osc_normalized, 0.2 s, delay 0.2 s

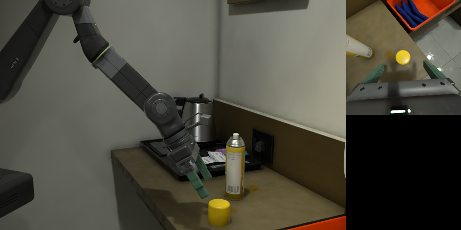R 223 -636 103, 12 -50 -86, -97 -25 0, 110. Camera -651 -919 476, 90 38 -21, 39 -92 0

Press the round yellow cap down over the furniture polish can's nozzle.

[0.014, -0.052, -0.087, 0.000, 0.000, 0.000, -0.47]
